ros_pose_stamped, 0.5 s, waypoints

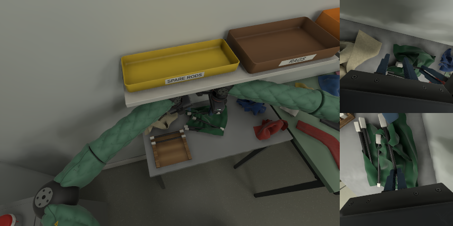R 799 -68 52, 0 6 -100, 98 -17 -1, 7. L 834 60 56, 15 -38 -91, -1 -92 38, 37. Base. Camera 417 211 748, 52 -9 -85, -21 -98 -3
right_pose: {position: {x: 0.7986, y: -0.0680, z: 0.0521}, orientation: {x: -0.766, y: -0.642, z: -0.018, w: 0.021}}
right_gripper: {position: 0.0069}
left_pose: {position: {x: 0.8343, y: 0.0601, z: 0.0563}, orientation: {x: 0.978, y: 0.011, z: 0.074, w: 0.194}}
left_gripper: {position: 0.0367}
base: {forward: 0.0000, left: 0.0000, turn_left: 0.000}

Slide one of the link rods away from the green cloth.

right_pose: {position: {x: 0.7983, y: -0.0681, z: 0.0520}, orientation: {x: -0.766, y: -0.642, z: -0.019, w: 0.021}}
right_gripper: {position: 0.0066}
left_pose: {position: {x: 0.8482, y: 0.0474, z: 0.0540}, orientation: {x: 0.979, y: 0.012, z: 0.069, w: 0.190}}
base: {forward: -0.0001, left: 0.0000, turn_left: 0.000}
